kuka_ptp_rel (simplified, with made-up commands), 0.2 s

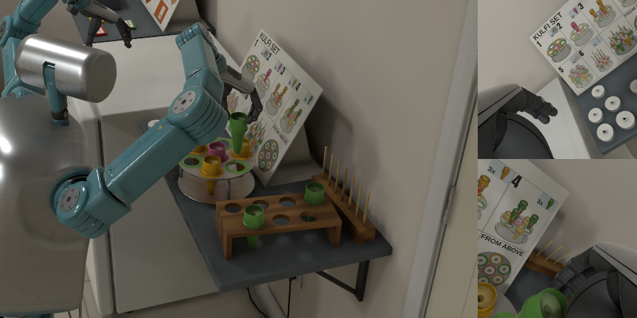R joints 151 16 -99 88 93 -101 97, 573 -86 228, 0 0 -100, 85 -53 0, 36, tips 15 22 124, 21 73 125, 4 73 125. L joints 163 76 -81 120 107 -110 48, 394 338 274, 0 0 -100, -100 0 0, 96, tips 15 12 123, 21 -106 124, 4 -106 125. Torso joints 112. Base. Camera -169 -1404 1055, 42 74 -53, 88 -48 3

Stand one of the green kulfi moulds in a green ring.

R: PTP_REL {A1 -0.65, A2 0.24, A3 -0.22, A4 1.14, A5 -0.45, A6 0.46, A7 1.00}
R: GRIP(21.3)
